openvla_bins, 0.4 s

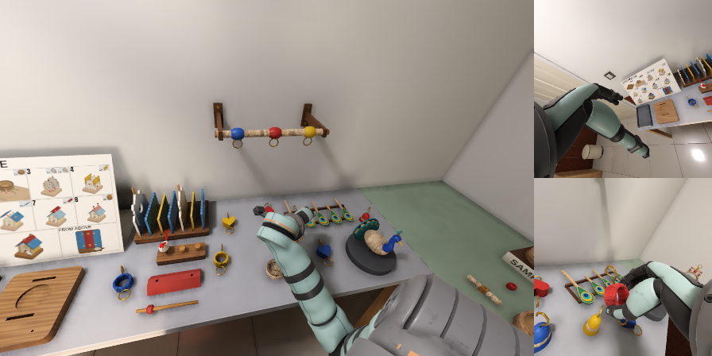R 93 133 630, -2 44 90, 82 -51 26, 35, tips 13 15 104, 18 62 105, 3 62 105. L -372 -70 -8, -7 81 58, 66 48 -58, 81, tips 13 10 103, 18 -89 104, 3 -89 105. Base. Head -41 31. Camera 601, 7 -81 -58

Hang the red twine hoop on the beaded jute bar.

102 74 119 215 128 152 63 128 127 128 129 129 129 128 128 128 128 128 128 128 128 128 255 128 128 128 128 128 128 128 128 128 128 128 128 128 128
